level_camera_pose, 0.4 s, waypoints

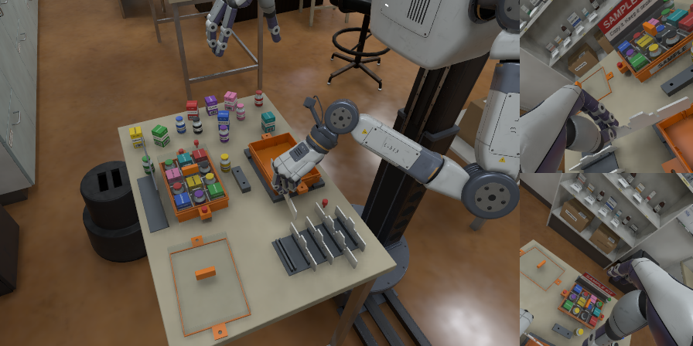R -21 300 619, 0 100 0, -90 0 -43, 96, tips 15 -12 123, 21 106 124, 4 106 125, -13 107 122, -28 104 102. L 68 642 567, -3 100 -1, 92 3 39, 0, tips 15 -40 124, 25 -51 126, 6 -54 125, -10 -42 56, -22 -42 51. Base. Camera 761, 0 72 69, 100 0 0
R495575405500600500410500457096t500500500i500500500m500500500r500500500l500500500 L517661392497600499592503539000t500500500i500500500m500500500r500500500l500500500 B500500500

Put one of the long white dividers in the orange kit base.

L516660415495600498592505540000t502482493i497510496m499507496r499498499l501501500
